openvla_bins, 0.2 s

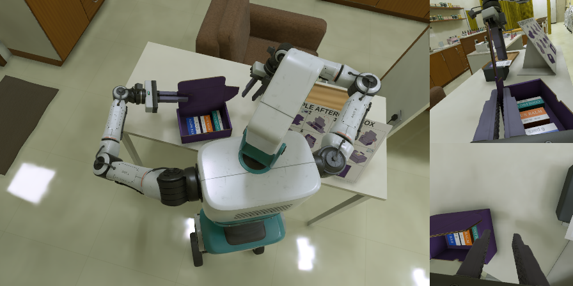R 151 -208 1238, -40 47 79, 91 28 30, 39. L -128 -194 1205, 95 -2 30, 14 92 -38, 7. Base. Camera 1165, 5 -44 -90

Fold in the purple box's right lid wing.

121 109 136 129 123 131 78 128 130 127 135 127 129 0 128 128 128
